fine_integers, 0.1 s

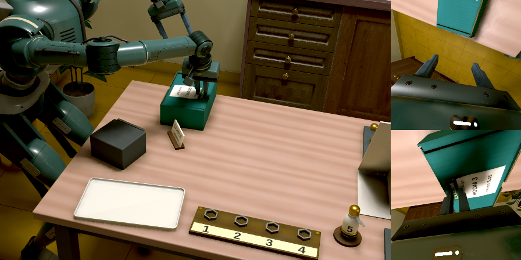R 561 -51 90, 2 34 -94, -100 3 -1, 13. L 440 135 189, 43 -1 -90, -90 2 -43, 80. Base. Camera 781 -1567 977, -13 82 -56, 98 18 4
56087,-5062,9033,-19953,20557,3419,1299,43991,13507,18922,-19571,19960,-4462,7996,0,0,0

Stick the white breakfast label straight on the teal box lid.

56082,-5058,8337,-20001,20603,3483,1327,44233,14744,19490,-19950,20362,-3853,7997,-5,13,0
